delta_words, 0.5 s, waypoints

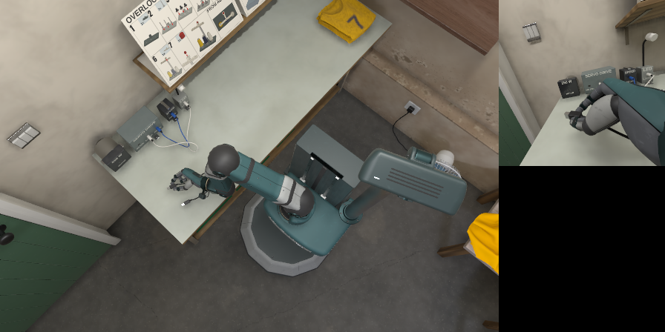R -342 1496 400, -80 52 -30, -45 -19 87, 4, tips 17 33 124, 16 58 126, 7 45 64. Base. Camera 1583, -2 95 31, 100 2 0

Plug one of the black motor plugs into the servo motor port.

R right 0 close 4t501506498i501494498m500500500 B500500500
